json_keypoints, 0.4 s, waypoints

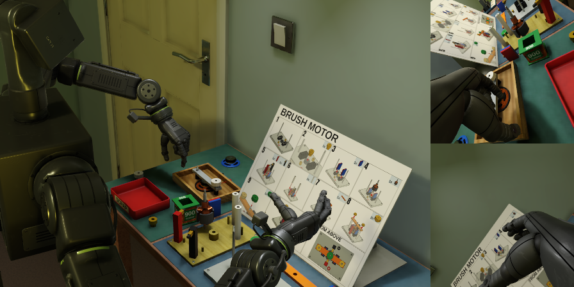R 505 -220 250, 43 89 16, 90 -43 1, 81, tips 13 -10 103, 18 89 104, 3 90 105, -11 90 102, -24 88 86. L 460 309 84, 0 1 -100, -47 88 1, 28, tips 13 -11 104, 12 -68 106, 5 -36 62, -9 -34 55, -18 -33 50. Base. Camera -99 -1059 884, 40 80 -45, 90 -45 0
{"right": {"points": [454.3, -326.7, 230.1, 460.1, -198.1, 249.3, 550.8, -241.6, 250.1], "thumb": [12.5, -10.4, 103.3], "index": [17.8, 89.0, 104.3], "middle": [3.3, 89.6, 105.3], "ring": [-10.6, 89.9, 102.2], "little": [-23.6, 87.9, 85.8]}, "left": {"points": [460.4, 308.0, 204.2, 448.5, 330.3, 84.4, 471.1, 287.5, 84.0], "thumb": [12.7, -11.1, 104.1], "index": [12.3, -68.0, 105.6], "middle": [5.2, -36.3, 61.9], "ring": [-8.6, -33.9, 55.1], "little": [-17.6, -32.8, 50.0]}, "base": [0.0, 0.0, 0.000]}

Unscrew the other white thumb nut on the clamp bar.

{"right": {"points": [454.6, -326.7, 230.2, 460.2, -198.1, 249.2, 550.9, -241.5, 250.0]}, "left": {"points": [515.2, 235.9, 203.3, 516.5, 260.2, 83.2, 513.4, 211.1, 83.3], "thumb": [12.8, -11.2, 104.1], "index": [12.3, -67.9, 105.6], "middle": [5.2, -36.4, 61.5], "ring": [-8.7, -33.9, 55.3], "little": [-17.9, -32.7, 49.1]}, "base": [-0.1, 0.1, 0.000]}
